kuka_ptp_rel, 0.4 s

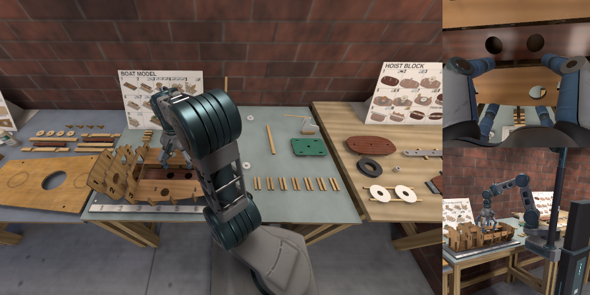R joints -56 22 13 111 1 55 -7, 446 334 65, 1 0 -100, 76 65 0, 112, tips 0 -61 158, 70 0 158, 0 70 158, -62 0 158. Torso joints 579. Base. Head 0 52. Camera 16 163 665, 62 0 -78, 0 -100 0

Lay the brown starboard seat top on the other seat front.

PTP_REL {A1 -0.01, A2 -0.04, A3 0.31, A4 0.09, A5 0.01, A6 -0.38, A7 0.05}
GRIP(97.0)
